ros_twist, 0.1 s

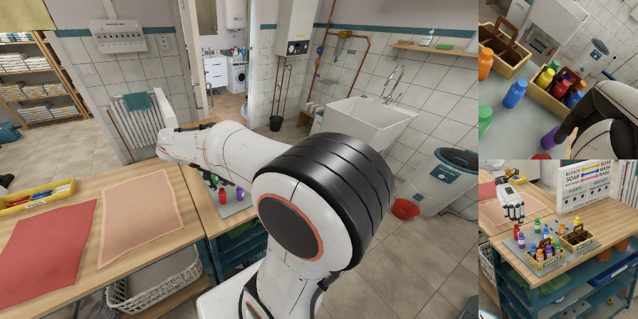R 465 -34 133, -1 0 -100, 0 -100 0, 23, tips 21 35 176, 22 98 178, 9 61 105, -14 57 94, -30 55 84. Base. Camera 16 117 670, 67 -35 -65, -46 -89 0

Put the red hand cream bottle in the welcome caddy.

twist: {linear: {x: 0.009, y: 0.012, z: -0.075}, angular: {x: 0.00, y: 0.00, z: 0.00}}
gripper: {position: 0.019}
thumb: {thumb_x: 0.000, thumb_y: 0.039, thumb_z: 0.000}
index: {index_x: 0.007, index_y: -0.049, index_z: -0.003}
middle: {middle_x: 0.000, middle_y: 0.000, middle_z: 0.000}
ring: {ring_x: 0.000, ring_y: 0.000, ring_z: 0.000}
little: {little_x: 0.000, little_y: 0.000, little_z: 0.000}
cmd_vel: {linear: {x: 0.000, y: 0.000}, angular: {z: 0.00}}
